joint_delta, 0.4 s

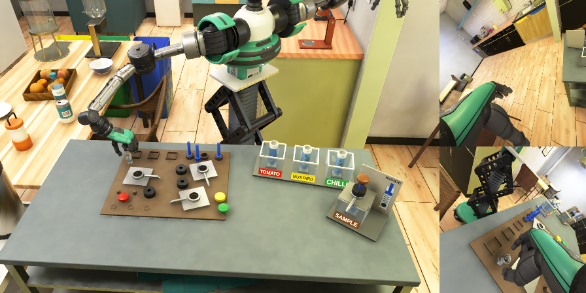R joints 108 128 -114 61 115 -100 -132, 13 -665 66, 0 0 -100, 41 91 0, 27, tips 15 18 124, 15 76 125, 6 43 74, -10 41 66, -21 39 60. L joints 112 86 -63 109 92 -100 22, 380 399 465, 0 0 -100, -100 0 0, 96, tips 15 12 123, 21 -106 124, 4 -106 125, -13 -107 122, -28 -104 102. Torso joints 338. Base. Camera 1083 -1080 985, -59 49 -64, 65 76 -1

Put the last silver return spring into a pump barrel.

R523492462483496517486490t500506500i500491500m500500500r500500500l500500500 B500500500
